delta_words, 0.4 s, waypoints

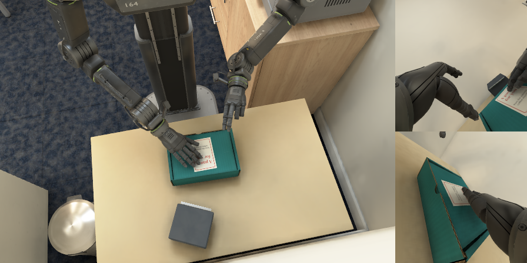R -85 998 357, 18 97 -15, 75 -24 -62, 20, tips 47 87 63, 23 117 85, 4 123 92, -14 118 86, -34 103 72. L 66 866 396, -11 62 -78, 16 78 60, 81, tips 13 11 103, 20 -85 106, 5 -90 105, -9 -34 55, -18 -33 50. Base. Camera 1051, -3 92 39, 100 3 0

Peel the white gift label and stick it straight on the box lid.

R right 9 down 17 away 32 tipleft 1 open 1t500500500i499502496m501499501r500504496l500501498 L right 50 up 31 cw 8t500499500i500496499m500500500r500500500l500500499 B500500500
